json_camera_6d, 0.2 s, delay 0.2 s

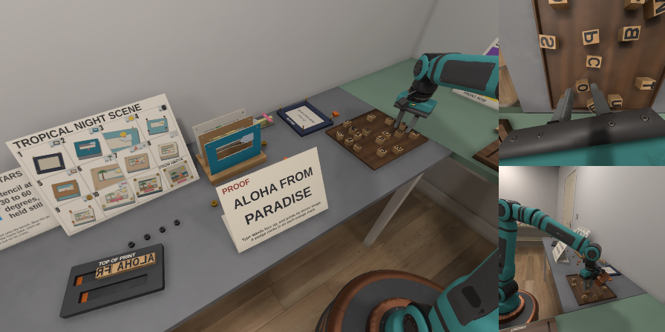R 578 -149 892, 5 68 73, -68 -51 53, 33. Base. Camera 632, -6 -68 -73
{"arm": {"position": [0.578, -0.149, 0.892], "rotation": [-0.732, 0.522, -0.438, -0.680, -0.508, 0.529], "gripper": 0.033}, "base": [0.000, 0.000, 0.000]}

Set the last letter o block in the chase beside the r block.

{"arm": {"position": [0.578, -0.147, 0.896], "rotation": [-0.732, 0.524, -0.435, -0.679, -0.508, 0.531], "gripper": 0.034}, "base": [0.000, 0.000, -0.001]}
